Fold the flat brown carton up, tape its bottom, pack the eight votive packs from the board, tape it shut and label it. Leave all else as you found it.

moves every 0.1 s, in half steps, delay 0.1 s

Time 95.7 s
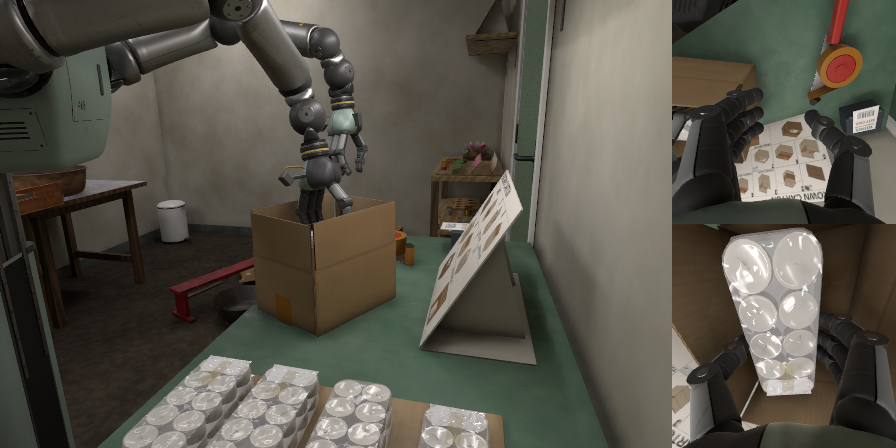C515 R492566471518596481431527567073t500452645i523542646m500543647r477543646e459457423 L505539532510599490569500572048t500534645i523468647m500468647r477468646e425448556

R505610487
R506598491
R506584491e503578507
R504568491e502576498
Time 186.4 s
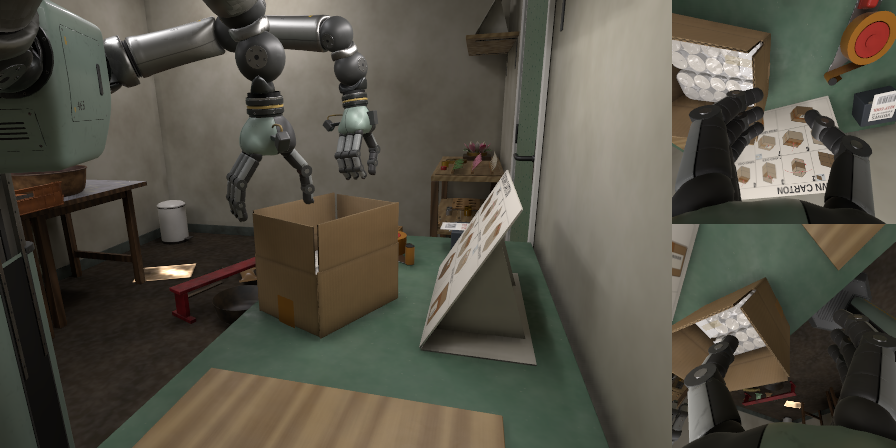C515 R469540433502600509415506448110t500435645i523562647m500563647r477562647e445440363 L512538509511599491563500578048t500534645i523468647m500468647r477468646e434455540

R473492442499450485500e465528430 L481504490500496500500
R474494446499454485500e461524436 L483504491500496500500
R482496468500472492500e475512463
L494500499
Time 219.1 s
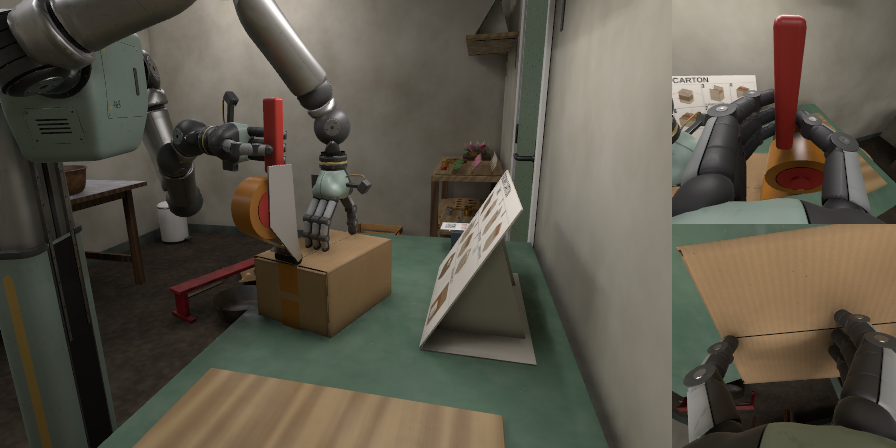C515 R494570482500600499441499419110t500435645i523563646m500563646r477563647e454446441 L470519448581507442442499419016t500519645i523484646m500485646r477486646e389561548

R519470487504500499500m500500501e500496469 L500508502
R543430476i500499501e500492447 Lr500510496
R560418454506502501500m500501500r500501500e502500435
R564432433i500501500m500500499r500502499e505518432
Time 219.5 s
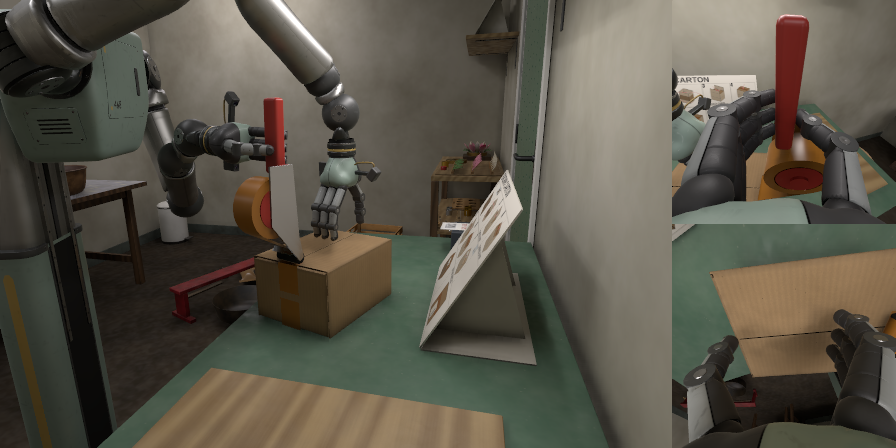C515 R501561479499600501441501419110t500435645i523563647m500563647r477560648e454445435 L470519449581507442442499418016t500519645i523485646m500485646r477486646e389561548

R558452409506500499500i500500499r500503499e505530422
R549468395507500497500e499532410
R536480385506500491500e491536398
R524486385504500489500e480532394
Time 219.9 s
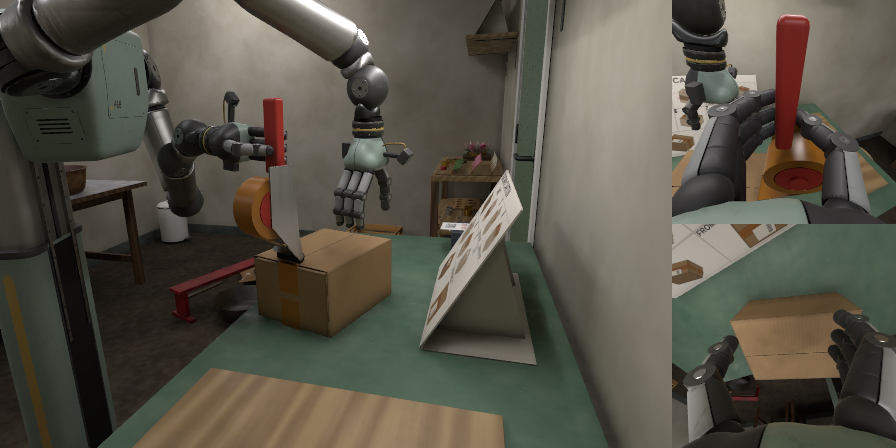C515 R513551458500600506441505419110t500435645i523562646m500563646r477563647e454450417 L470519448581507442442500419016t500519645i523485646m500485646r477486646e389561548

R510492425503500493500e484520434
hold
R499498506
hold
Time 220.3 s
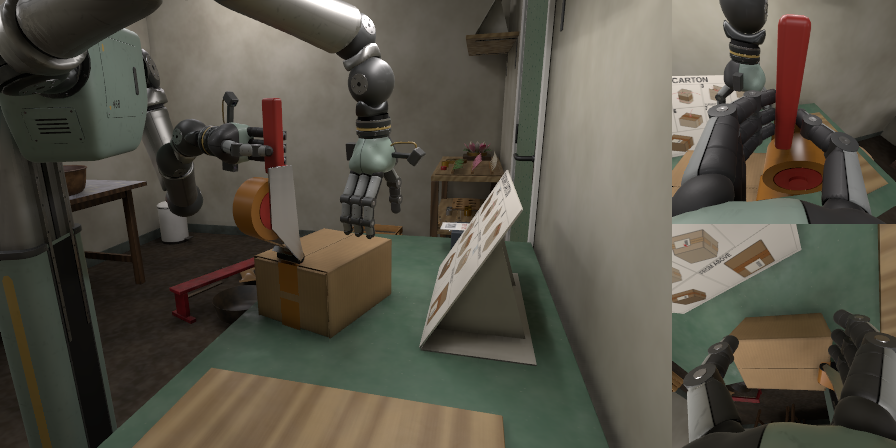C515 R515550445505599509442510419110t500435645i523562646m500563646r477563647e451454402 L470519448581507442442500419016t500519645i523485646m500485646r477485646e388561548

hold
hold
R496498497
R498498498
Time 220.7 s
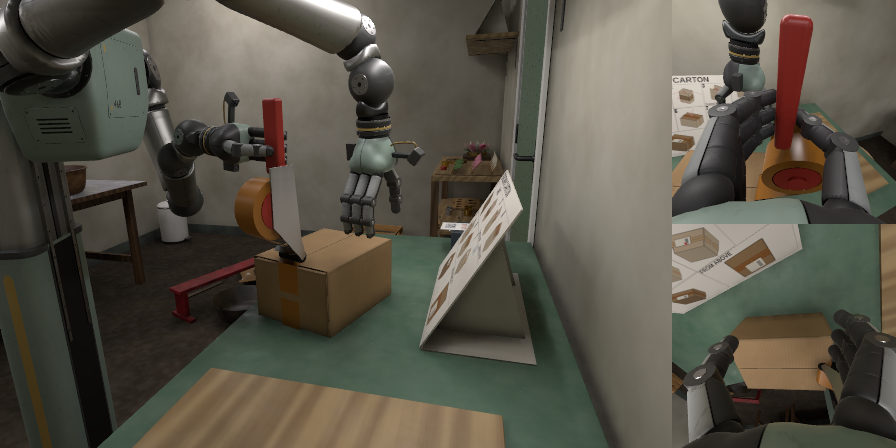C515 R515550445505600509442510419110t500435645i523562646m500563646r477563647e451454402 L470520448581507442442500419016t500519645i523485646m500485646r477485646e388561548

R498498500
R498498502
hold
hold
L504504511
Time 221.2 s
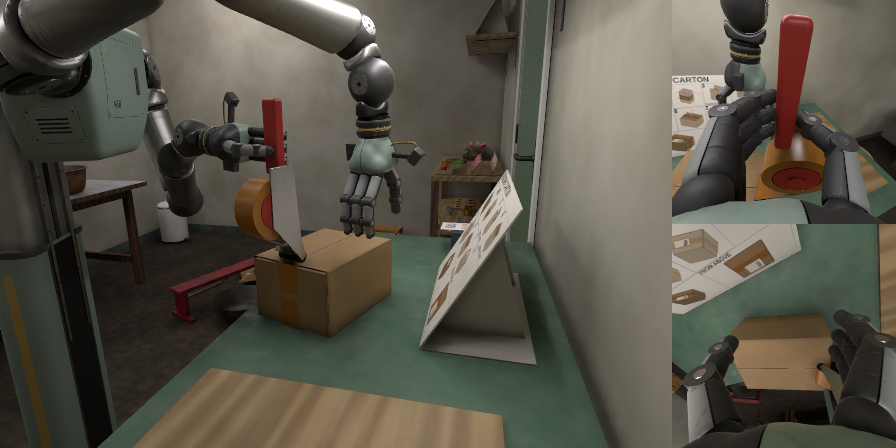C515 R515550445505600509442510419110t500435645i523562646m500563646r477563647e451454402 L470520448581507442442500419016t500519645i523485646m500485646r477485646e388561548

L522506535497498504500
L538506558495500503500
L544506570493500503500
L544506570493500503500
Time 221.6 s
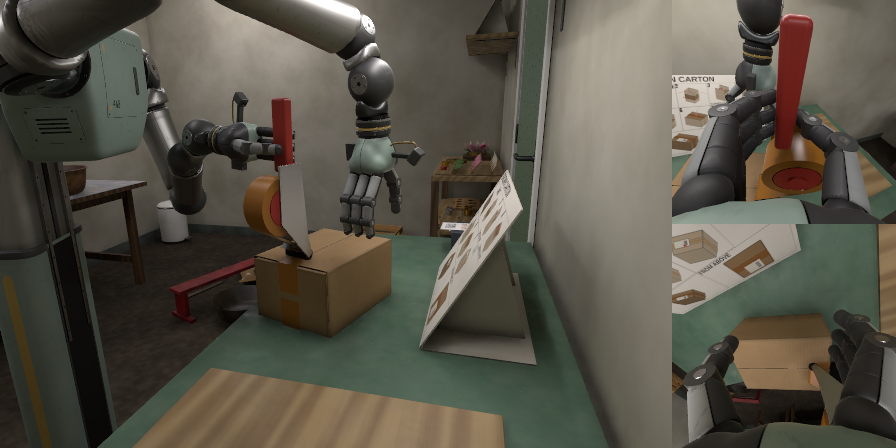C515 R515550445505599509442510419110t500435645i523562646m500563646r477563647e451454402 L475519455581507442442498418016t500519645i523485646m500485646r477485646e390560555

L544506568495500505500t500474487i500513494
L542508567495500505500
L544508568493500507500
L546508568493500507500
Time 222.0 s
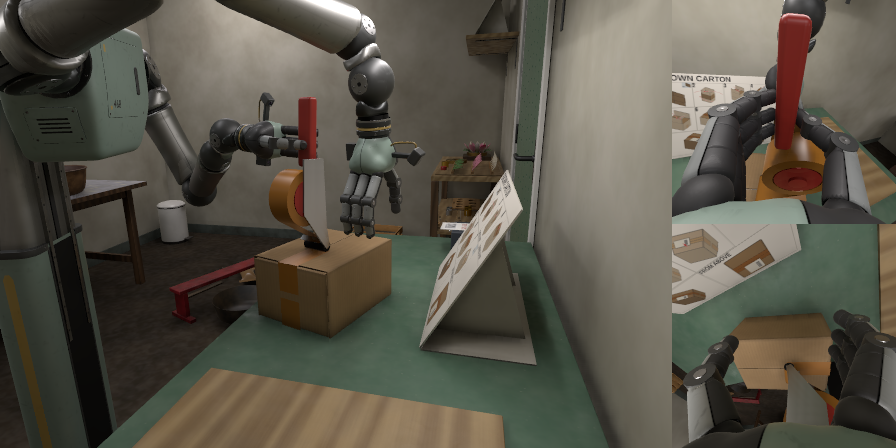C515 R515550445505600509442510419110t500435645i523562646m500563646r477563647e451454402 L484519469581506442442493419016t500519645i523485646m500485646r477485646e393557569

L546508570493500507500
L544508570492500509500
L544508568492500509500i500516493r500510497
L546508568493498507500
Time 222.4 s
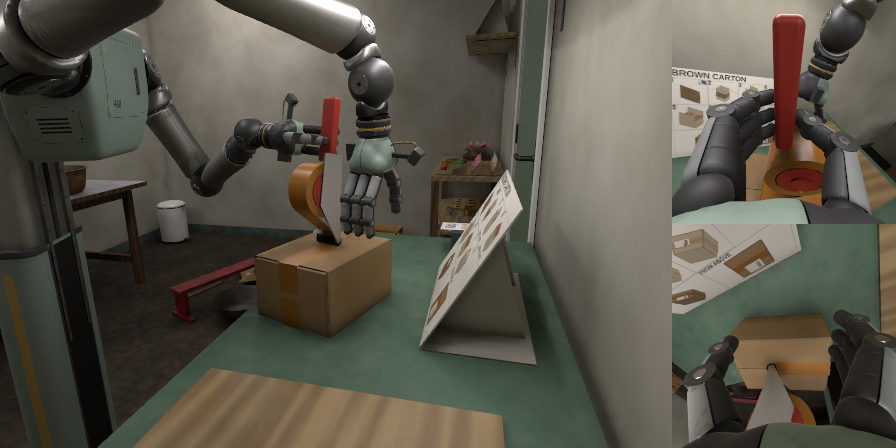C515 R515550445505600509442510419110t500435645i523562646m500563646r477563647e451454402 L494519483581506441443484420016t500519645i523484646m500485646r477486646e395553582

L546506568493498507500
L544506568493500507500
L544506568493500505500
L539504561493500505500
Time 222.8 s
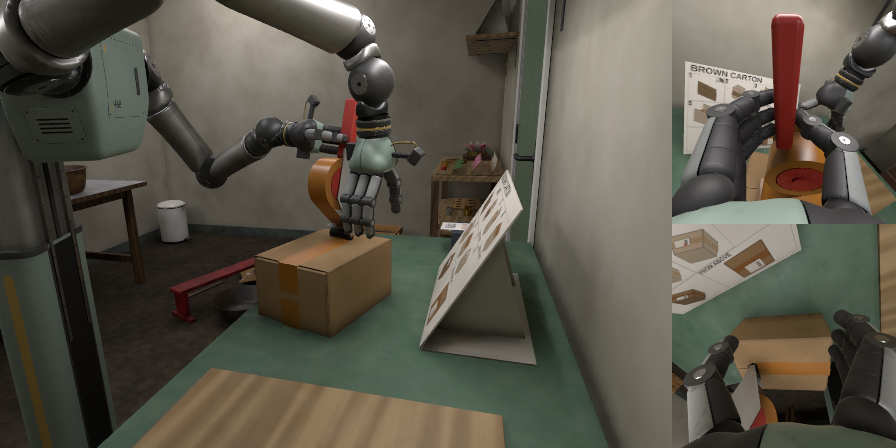C515 R515550445505600508442510419110t500435645i523562646m500563646r477563647e450454402 L504519497581506441444476421016t500518645i523484646m500485646r477486646e397548590

L521504537
L506502511
hold
hold
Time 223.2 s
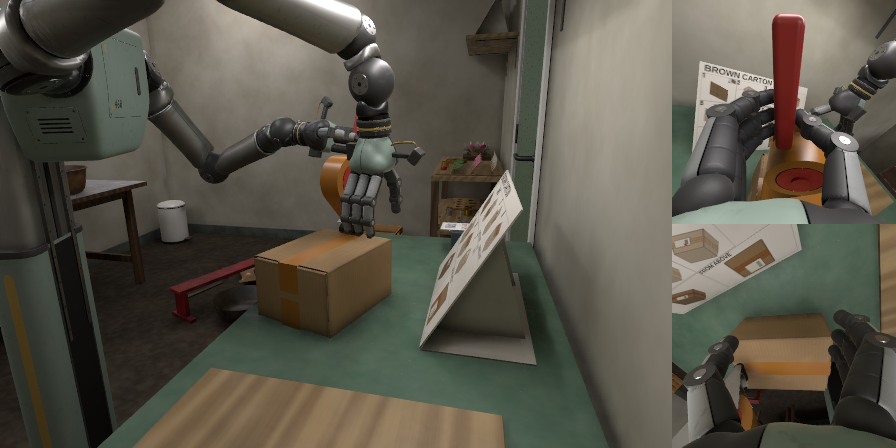C515 R515550445505600508442510419110t500435645i523562646m500563646r477563647e450454402 L509520506580506441444471422016t500518645i523484646m500485646r477486646e397545594

L516500532489498504500
L535502562478498510500
L543508573473498515500
L545516574472498517500i500514495m500513495r500513496
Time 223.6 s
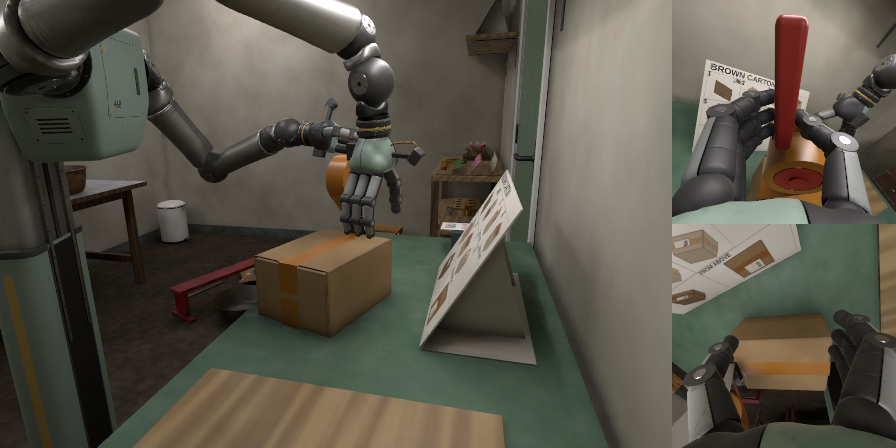C515 R515550445505600509442510419110t500435645i523562646m500563646r477563647e450454402 L513520511581504441446463424016t500518644i523485646m500484646r477484647e397545596

L542530567472500517500e501510486
L537542562470500519500e498530457
L531552551467498522500e499536443
L527554542469498523500t500476488r500515494e503530442
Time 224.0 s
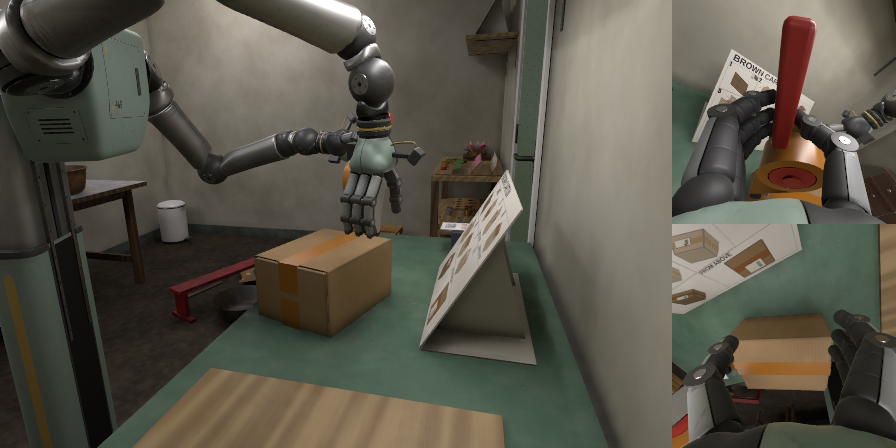C515 R515550445505600508442510419110t500435645i523562646m500563646r477563647e450454402 L523527527580503440453441434016t500518644i523485646m500484646r477483647e396547593

L519548528474500517500e506522446
L511540518477500514500e507518452
L501526504479500514500e505516454
L495512495477500516500e505514454
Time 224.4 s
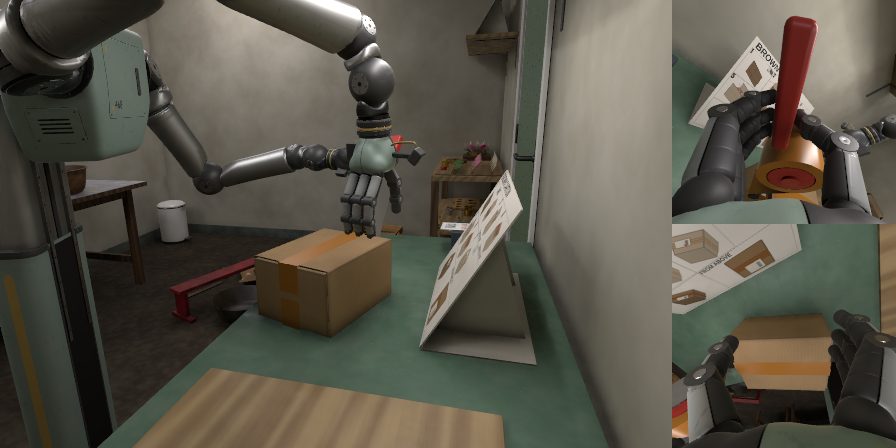C515 R516550445505600508442510419110t500435645i523562646m500563646r477563647e450454402 L528539534580502440463424448016t500518644i523485646m500484646r477482647e396553582

L494500491474498517500e505514452
L492492490472498519500e512516429
L494488491472500519500t500476489i500511496m500515494r500519493e521512404
L495490493474500519500i500508497r500523492e528504399
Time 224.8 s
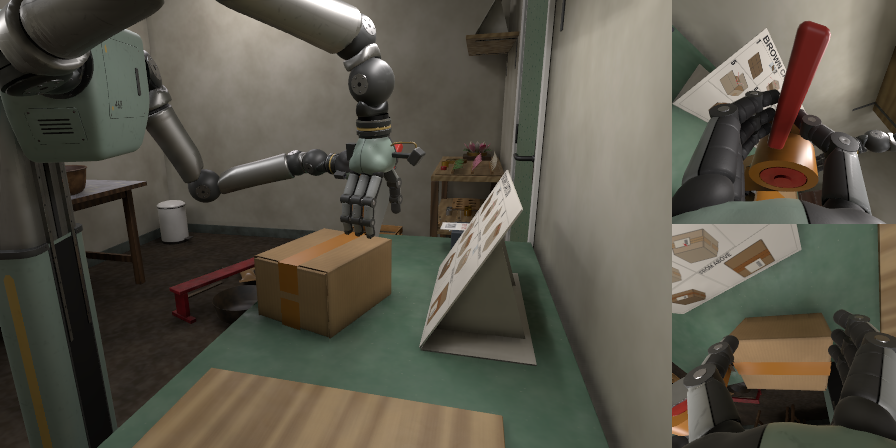C515 R515550445505600508442510419110t500435645i523562646m500563646r477563647e450454402 L527541533580501441473411462016t500518644i523488645m500483646r477478648e396557570

L495494493481502513500r500526491e523498433
hold
Li500504498r500529490
hold
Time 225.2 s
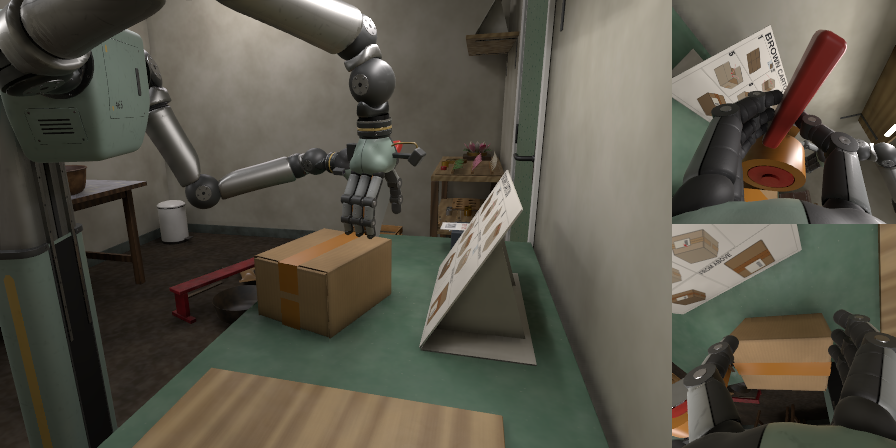C515 R516550445505600508442510419110t500435645i523562646m500563646r477563647e450454402 L527540532580501440480406471017t500518644i523490645m500483646r477475649e399557556

L495496493493500505500
L497500495486500510500e514494470
L497506495479502514500e524490450
L497518493t500476489i500503499r500526492
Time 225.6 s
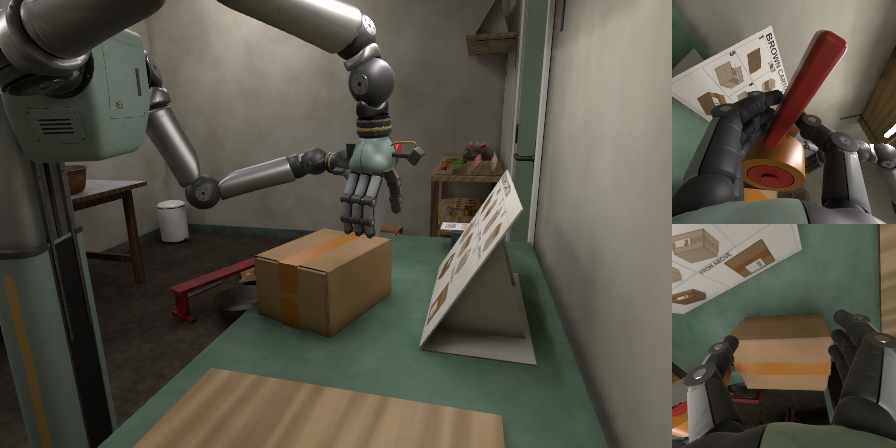C515 R515550445505600508442510419110t500435645i523562646m500563646r477563647e450454402 L527541533581501441481405473017t500518644i523490645m500482647r477474649e399557554

L496530491
L493536493
L493532493i500502500r500530489
L495522493
